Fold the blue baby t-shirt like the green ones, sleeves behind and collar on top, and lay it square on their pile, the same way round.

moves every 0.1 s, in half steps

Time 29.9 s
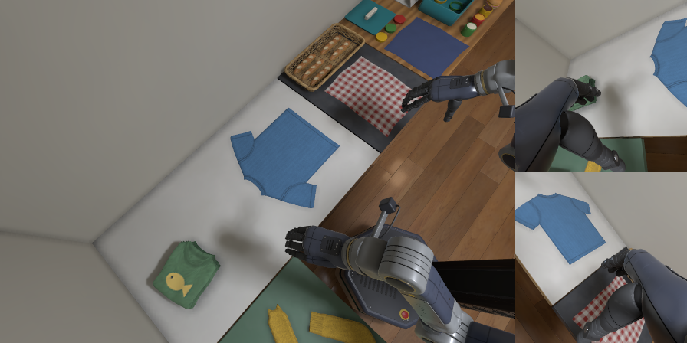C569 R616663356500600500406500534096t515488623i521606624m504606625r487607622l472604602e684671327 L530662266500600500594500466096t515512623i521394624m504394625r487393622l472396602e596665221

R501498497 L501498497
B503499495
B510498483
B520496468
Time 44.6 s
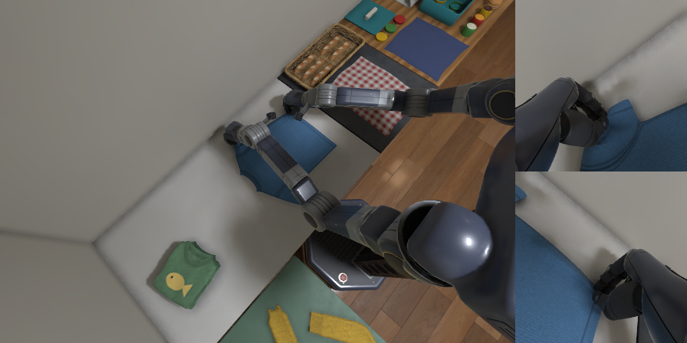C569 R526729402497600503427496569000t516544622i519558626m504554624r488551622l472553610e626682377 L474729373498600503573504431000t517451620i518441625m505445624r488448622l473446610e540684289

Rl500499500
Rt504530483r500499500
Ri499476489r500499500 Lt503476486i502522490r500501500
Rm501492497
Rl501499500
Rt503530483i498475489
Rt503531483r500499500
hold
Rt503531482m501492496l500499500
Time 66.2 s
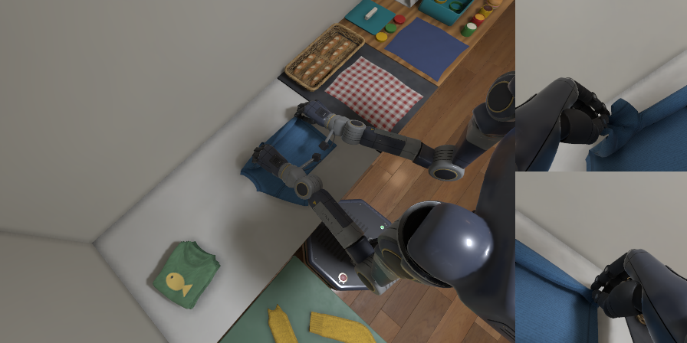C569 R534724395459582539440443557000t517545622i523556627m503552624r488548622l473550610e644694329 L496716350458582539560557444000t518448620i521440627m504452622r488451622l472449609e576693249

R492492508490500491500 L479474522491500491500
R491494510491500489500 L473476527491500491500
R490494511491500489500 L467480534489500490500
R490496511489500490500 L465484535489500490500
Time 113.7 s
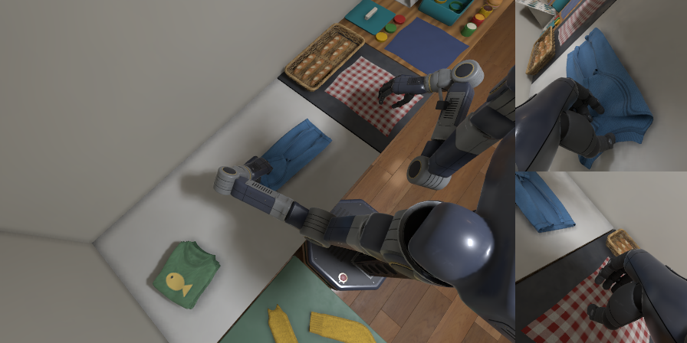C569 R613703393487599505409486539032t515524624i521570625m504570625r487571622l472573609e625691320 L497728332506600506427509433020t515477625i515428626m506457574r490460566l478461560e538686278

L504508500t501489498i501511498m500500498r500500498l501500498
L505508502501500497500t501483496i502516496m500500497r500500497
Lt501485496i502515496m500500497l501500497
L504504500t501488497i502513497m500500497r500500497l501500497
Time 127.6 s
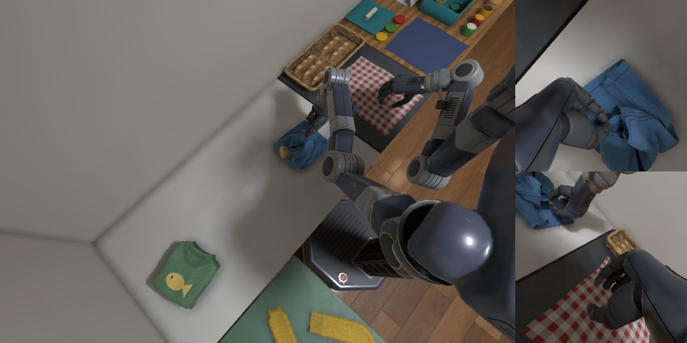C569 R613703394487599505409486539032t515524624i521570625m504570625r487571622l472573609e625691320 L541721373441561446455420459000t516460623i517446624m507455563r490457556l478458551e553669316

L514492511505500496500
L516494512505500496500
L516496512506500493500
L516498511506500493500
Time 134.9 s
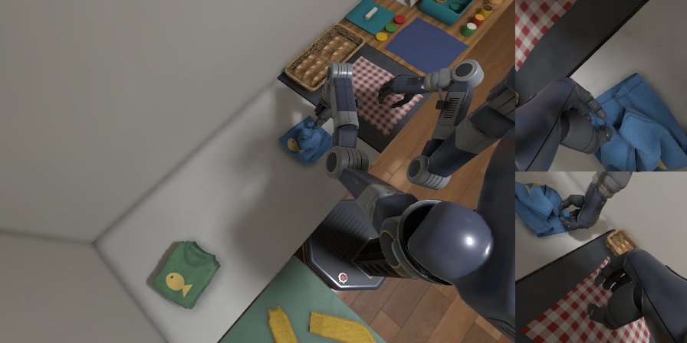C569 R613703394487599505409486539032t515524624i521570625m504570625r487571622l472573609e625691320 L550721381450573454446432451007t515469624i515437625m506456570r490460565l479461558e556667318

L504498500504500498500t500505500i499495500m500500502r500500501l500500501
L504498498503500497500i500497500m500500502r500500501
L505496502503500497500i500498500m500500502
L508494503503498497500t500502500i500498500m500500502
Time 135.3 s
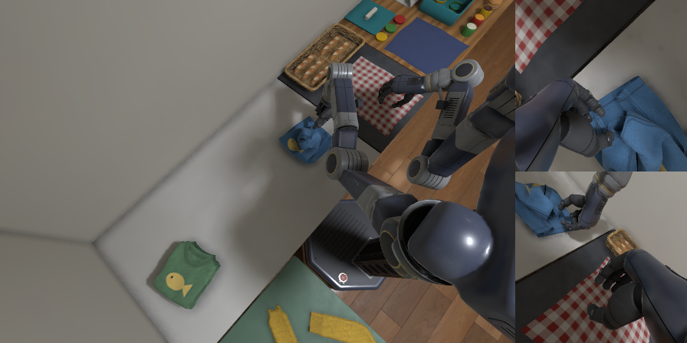C569 R613703394487599505409486539032t515524624i521570625m504570625r487571622l472573609e625691320 L551721382451575455445434449014t515473624i515433625m506456573r490460566l478461559e556667318

L510490507505498496500
L512486508506498493500i500498500
L512482508508496492500t501501500
L511480506509496491500t501502500
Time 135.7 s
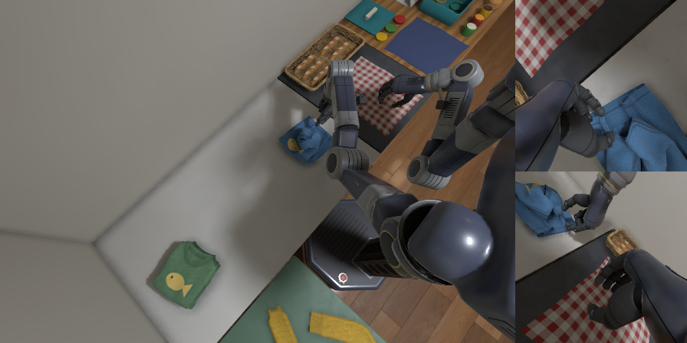C569 R613703394487599505409486539032t515524624i521570625m504570625r487571622l472573609e625691320 L554718384456579458443439445017t515475624i515431625m506456574r490460566l478461559e556667318

L508480503509496491500
L504478500508494492500t500502500i500499500
L504476498508494492500
L505474498508494492500i500499500
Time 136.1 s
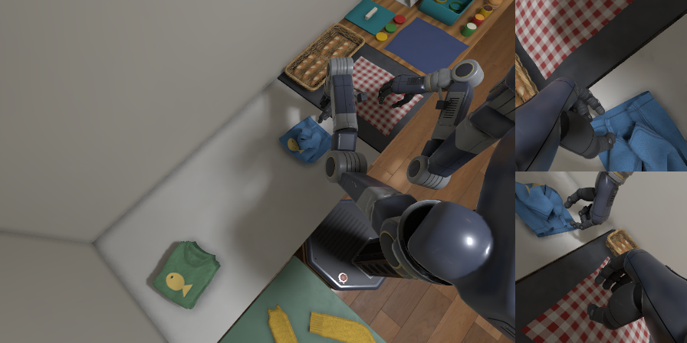C569 R613703394487599505409486539032t515524624i521570625m504570625r487571622l472573609e625691320 L555714385462584461442446439019t515477624i515430625m506456574r490460566l478461559e555669316

L505476498508494492500
L503478497506496493500t500501500i500499500
L502480495505496496500
L500484496505496496500
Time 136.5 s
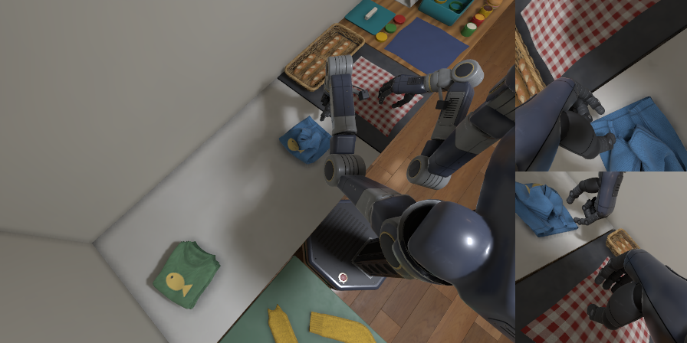C569 R613703394487599505409486539032t515524624i521570625m504570625r487571622l472573609e625691320 L557709385468588464442452435020t515477624i515429625m506456574r490460566l478461559e555670315

L501492497
L501498497500500500500
hold
hold
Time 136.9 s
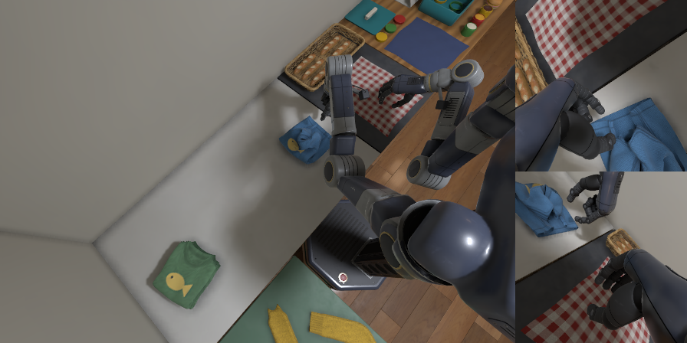C569 R613703394487599505409486539032t515524624i521570625m504570625r487571622l472573609e625691320 L557708385469588465442453434021t515478624i515429625m506456574r490460566l478461559e554671314

L498496496502494499500t500496500i500503500
L496496495504486498500t500497500
L494498492503482497500t500492499i500507499m500500498r500500498l501500498
L494496492503480497500t500499500i500501500m500501500r500501500l501500500
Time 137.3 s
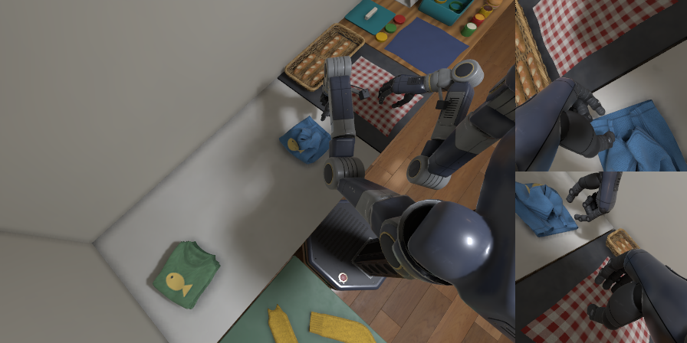C569 R613703394487599505409486539032t515524624i521570625m504570625r487571622l472573609e625691320 L556708385473589464447455428015t515474624i516432625m506456574r490460566l479461559e554672313

L494496492504476498500t500495499i500505499m500500499r500500499l500500499
L494498492504474498500t500503501i500498501m500500501r500500501l500500501
L494498492505474498500t500497499i500504499r500499500
L493496490505474498500t500502501i500498501m500500501r500500501
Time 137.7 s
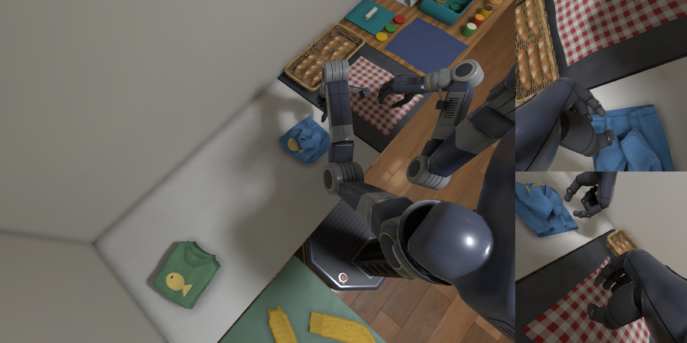C569 R613703394487599505409486539032t515524624i521570625m504570625r487571622l472573609e625691320 L555708383482591462461458418013t515473624i516434625m506457573r490460566l479461559e554675310

L493498490505472498500i499499500
L491498489505470498500
L491498489506468499500
L491498489506468499500
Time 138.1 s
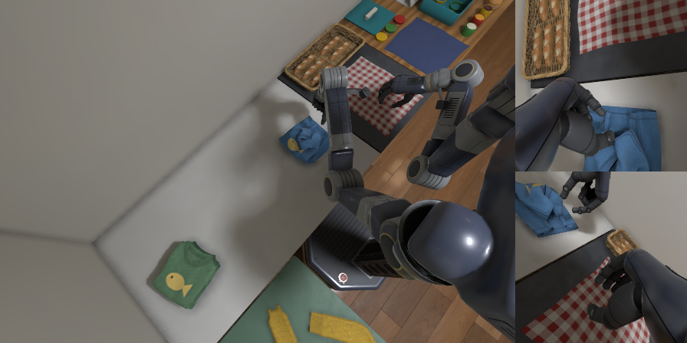C569 R613703394487599505409486539032t515524624i521570625m504570625r487571622l472573609e625691320 L554708381492593463481463409014t515473625i515433625m506457574r490460566l479461559e555679306

L492498488508468499500
L492498486508468499500
L492500486507466501500
L492500486507466501500
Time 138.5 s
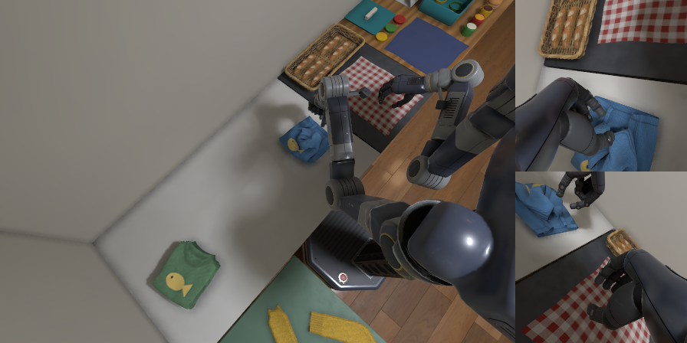C569 R613703393487599505409486539032t515524624i521570625m504570625r487571622l472573609e625691320 L552708379502595468505468405014t515474625i515433625m506457574r490460566l479461559e557682301

L491502484507468501500
L491502484507468501500
L492502486507468501500
L492504486508468503500
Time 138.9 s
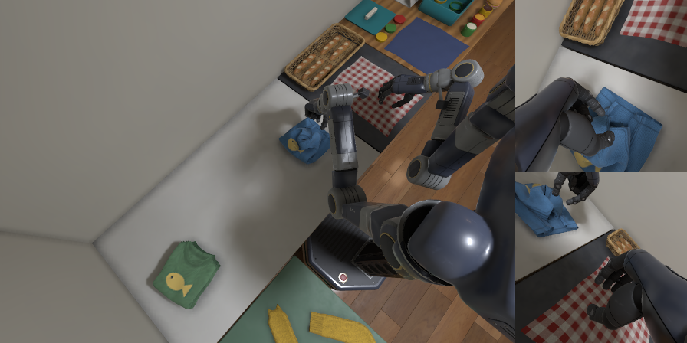C569 R613703393487599505409486539032t515524624i521570625m504570625r487571622l472573609e625691320 L550708377508596475529474408014t515474625i515433625m506457574r490460566l479461559e559686296

L493506485506470504500
L494504487505474502500
L492504488503476503500
L494506487503478503500
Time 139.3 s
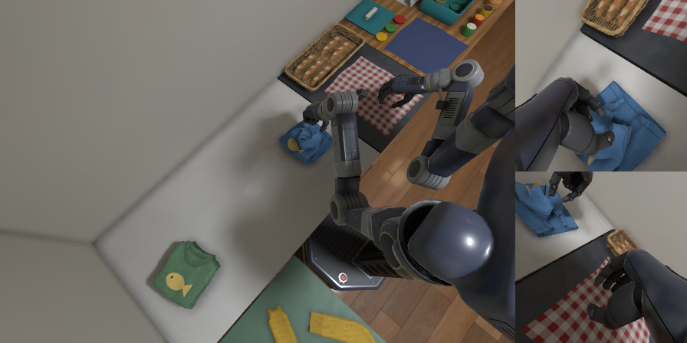C569 R613703393487599505409486539032t515524624i521570625m504570625r487571622l472573609e625691320 L549710374511598481548478415014t515474625i515433625m506457574r490460566l479461559e560688291

L495508489503480503500
L496508491503482503500
L497510493503484501500
L497510493503486501500
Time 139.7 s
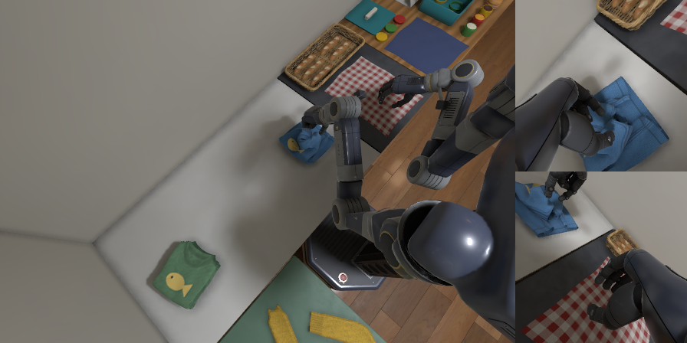C569 R613703393487599505409486539032t515524624i521570625m504570625r487571622l472573609e625691320 L548712373512598485560481423014t515474625i515433625m506457574r490460566l479461559e562689289

L497510493503486501500
L498508495501488502500
L498504495501494502500
hold
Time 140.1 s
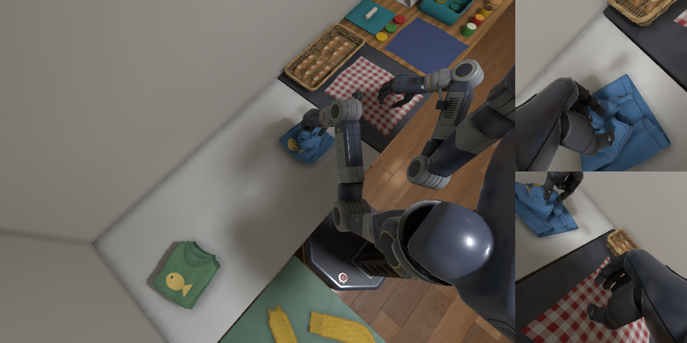C569 R613703393487599505409486539032t515524624i521570625m504570625r487571622l472573609e625691320 L547714372512598487567483428014t515474625i515433625m506457574r490460566l479461559e562690287

L501500497
hold
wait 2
L501502497
L501506497501500502500
